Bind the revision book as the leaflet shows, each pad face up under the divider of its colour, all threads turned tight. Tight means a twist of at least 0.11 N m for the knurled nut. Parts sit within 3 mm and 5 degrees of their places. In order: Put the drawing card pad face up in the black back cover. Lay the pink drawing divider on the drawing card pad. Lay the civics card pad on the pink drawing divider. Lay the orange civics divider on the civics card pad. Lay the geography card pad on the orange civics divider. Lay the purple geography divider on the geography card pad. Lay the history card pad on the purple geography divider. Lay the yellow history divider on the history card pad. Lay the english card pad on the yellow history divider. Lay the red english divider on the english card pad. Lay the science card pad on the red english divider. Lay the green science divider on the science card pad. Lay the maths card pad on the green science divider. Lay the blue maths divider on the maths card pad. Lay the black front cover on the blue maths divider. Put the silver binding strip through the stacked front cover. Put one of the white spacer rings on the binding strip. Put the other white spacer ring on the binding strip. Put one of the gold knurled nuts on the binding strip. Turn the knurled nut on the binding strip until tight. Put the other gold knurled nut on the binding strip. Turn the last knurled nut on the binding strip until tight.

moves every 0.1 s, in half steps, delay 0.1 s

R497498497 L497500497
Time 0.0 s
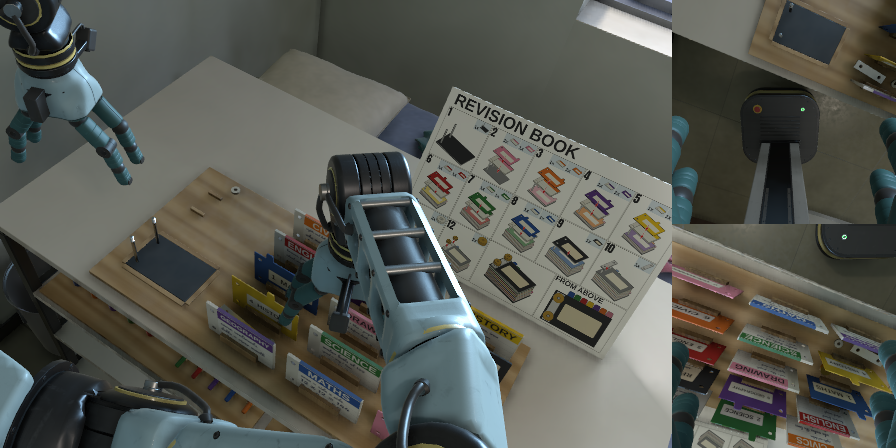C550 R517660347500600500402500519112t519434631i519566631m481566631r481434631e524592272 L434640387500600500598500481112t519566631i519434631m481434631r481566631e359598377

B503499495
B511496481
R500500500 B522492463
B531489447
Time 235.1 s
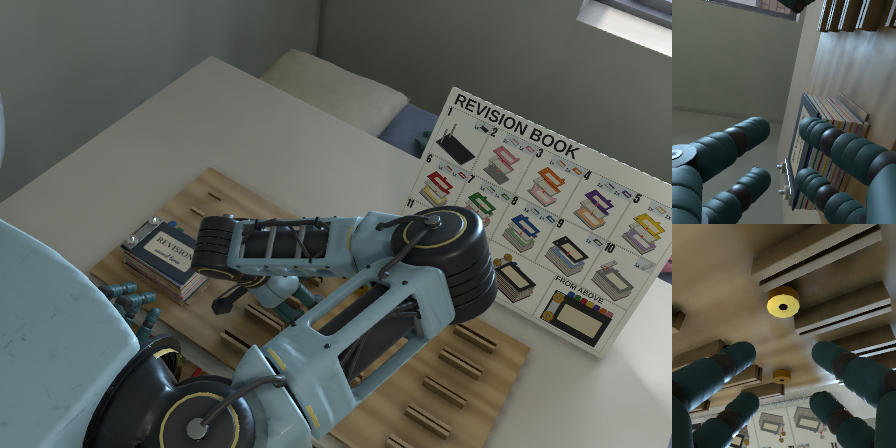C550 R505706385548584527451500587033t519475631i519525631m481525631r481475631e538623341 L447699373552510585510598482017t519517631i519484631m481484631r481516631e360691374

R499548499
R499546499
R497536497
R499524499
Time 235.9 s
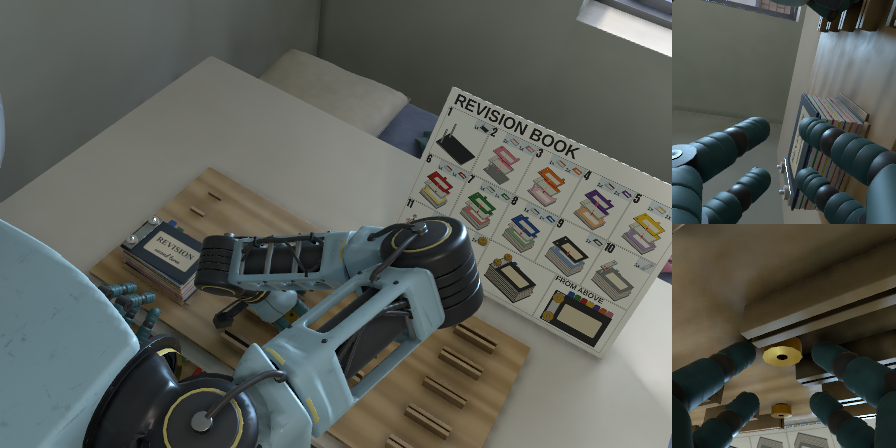C550 R505717385547584526451500587033t519475631i519525631m481525631r481475631e537629343 L447699373552510585510598482017t519517631i519484631m481484631r481516631e360691374

hold
Rt500511500i500489500m500489500r500511500
Rt500508498i500489497m500488497r500512497
Rt500513496i500480493m500480493r500521493
Rt500513495i500479492m500480492r500520492
R499490499t500511496i500484494m500487495r500513495
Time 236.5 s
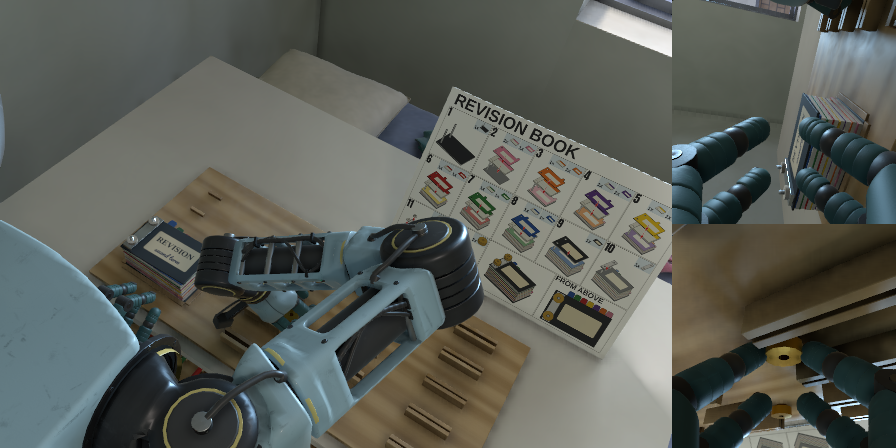C550 R505717385547584526451500587018t519482630i519517630m481513629r481487629e537629343 L447699373552510585510598482017t519517631i519484631m481484631r481516631e360691374

R499474499i500485495m500494498r500506498e503478497
R489456503500490500500t500510497r500505498
R469440512500472500500
R445440525500450500500t500509497m500496498r500504498
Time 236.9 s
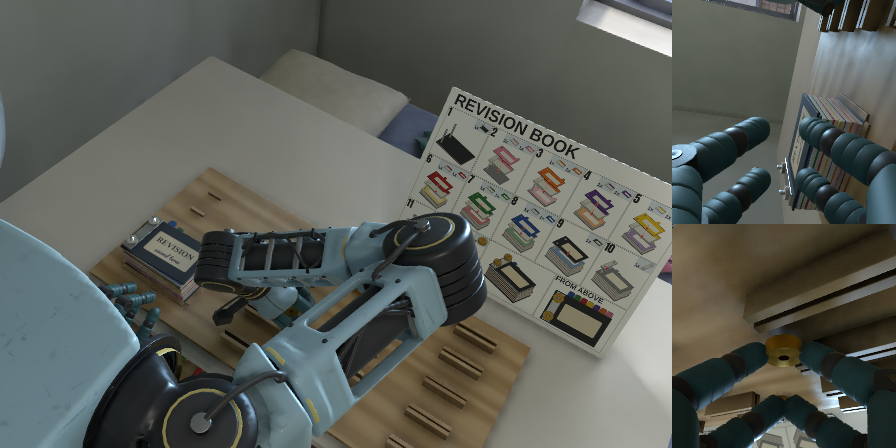C550 R504713385547584527450500587017t519484630i519517630m481506627r481494627e537626343 L447699373552510585510598482017t519517631i519484631m481484631r481516631e360691374

R426452534501432499500i500485494
R416466542501422499500t500511496i500482493m500493497r500507497
R411474545500416500500t500513495i500479491m500490495r500510495e480470512
R409476546500414500500t500514494i500476489m500488494r500512494e483470509
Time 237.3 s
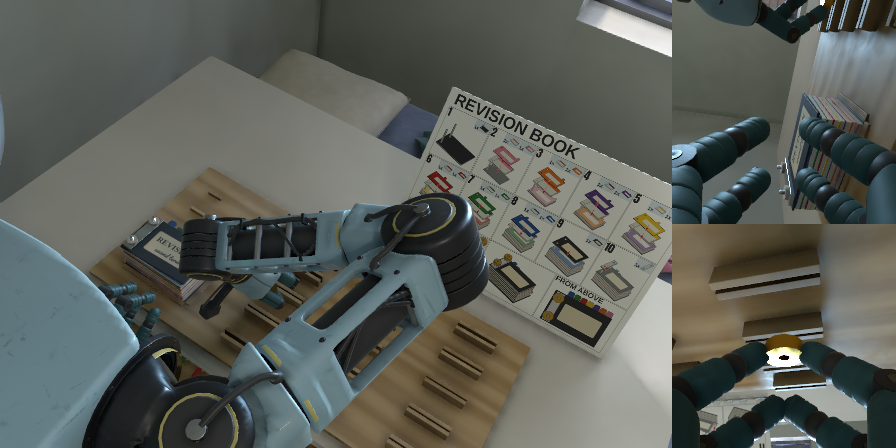C550 R493704391535584542423500564017t519484630i519517630m481506627r481494627e535620344 L447699373552510585510598482017t519517631i519484631m481484631r481516631e360691374

R409476546500412500500t500516493i500474487m500486492r500514492e486470506
R409476546501412501500t500518492i500472485m500484490r500516490e487472505
R409476546501412501500i500471485m500483490r500517490
R409476546501414501500
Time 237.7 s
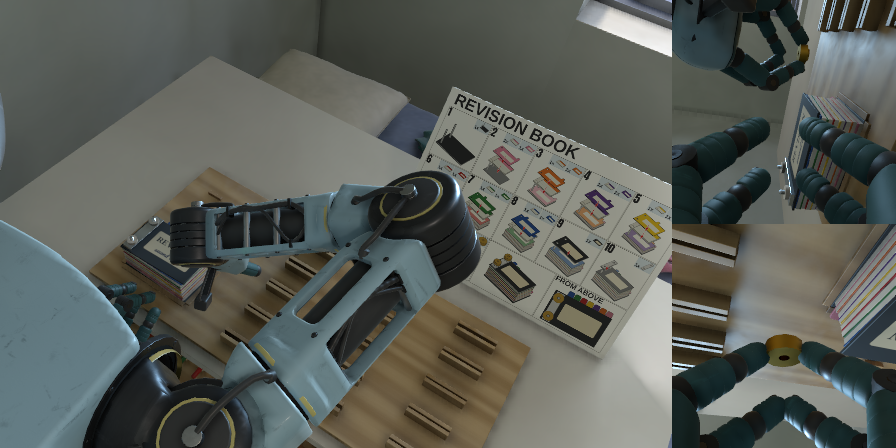C550 R477701400510584553402501518016t519484630i519516630m481506626r481495627e532615345 L447699373552510585510598482017t519517631i519484631m481484631r481516631e360691374

R409476546501414501500
R411476548500412503500
R409476549500412503500
R411476550501414501500
